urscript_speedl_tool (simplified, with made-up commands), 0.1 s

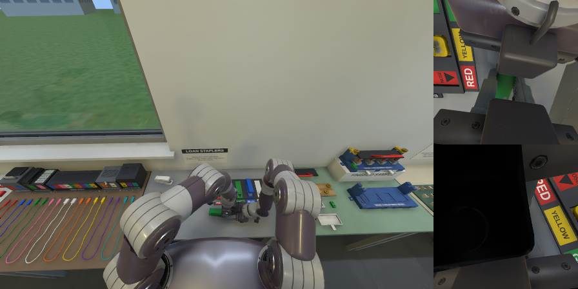R 67 874 310, -72 69 11, 15 -1 99, 33. L 50 834 313, -2 100 1, -14 0 -99, 28. Base. Camera 893, 0 70 71, 100 0 0

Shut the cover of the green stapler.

right: speedl(in_tool([0.000, 0.000, 0.000, 0.00, 0.00, 0.00]), a=5)
right: rq_move(254)
left: speedl(in_tool([0.000, 0.000, 0.000, 0.00, 0.00, 0.00]), a=5)
left: rq_move(205)
set_base([0.000, 0.000, 0.00])
